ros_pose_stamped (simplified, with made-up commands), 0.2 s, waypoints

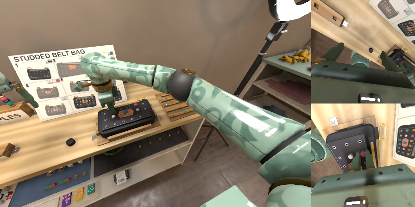R 574 26 911, 0 1 -100, 100 0 0, 14. L 562 309 1021, 0 0 -100, 35 -94 0, 110. Base. Camera 182 -30 1282, 67 -27 -70, -37 -93 0
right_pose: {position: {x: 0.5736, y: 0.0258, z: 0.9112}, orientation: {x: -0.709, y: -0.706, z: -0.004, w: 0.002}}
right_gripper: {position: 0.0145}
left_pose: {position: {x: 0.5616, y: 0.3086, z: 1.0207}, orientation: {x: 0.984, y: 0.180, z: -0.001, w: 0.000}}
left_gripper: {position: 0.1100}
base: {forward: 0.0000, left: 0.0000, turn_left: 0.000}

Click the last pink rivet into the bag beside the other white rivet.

right_pose: {position: {x: 0.5739, y: 0.0250, z: 0.9125}, orientation: {x: -0.709, y: -0.705, z: -0.001, w: 0.003}}
right_gripper: {position: 0.0075}
left_pose: {position: {x: 0.5626, y: 0.3086, z: 1.0205}, orientation: {x: 0.984, y: 0.180, z: -0.002, w: 0.000}}
base: {forward: 0.0000, left: 0.0001, turn_left: 0.000}
